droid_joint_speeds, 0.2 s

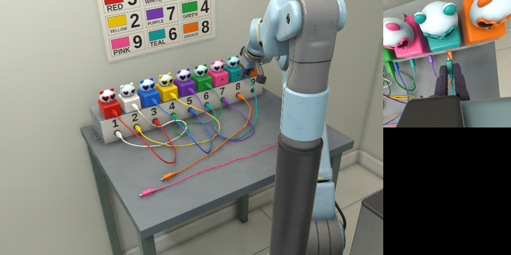R joints 30 29 5 80 0 52 -47, 651 -245 130, 50 -1 -87, -1 -100 0, 11. Torso joints 299. Base. Camera -337 468 666, 76 -39 -52, -48 -88 -5

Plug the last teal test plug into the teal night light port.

[-0.02, 0.07, 0.00, 0.00, 0.02, -0.08, 0.02, 1.00, 0.000, 0.000, 0.000, 0.00]
